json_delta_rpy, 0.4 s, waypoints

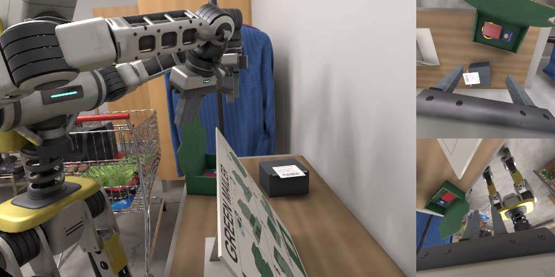R 412 52 291, -45 14 -88, -29 -96 0, 24. L 425 315 302, 0 0 -100, -20 98 0, 88. Base. Camera 743 -514 423, -43 86 -27, 90 42 -7

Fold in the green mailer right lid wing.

{"right": {"position": {"x": -0.7, "y": 1.6, "z": 0.0}}, "left": {"position": {"x": -0.8, "y": 2.3, "z": -0.1}, "rotation": {"roll": -0.1, "pitch": 0.0, "yaw": 0.0}}, "base": {"forward": -0.9, "left": 0.0, "turn_left": 9.2}}
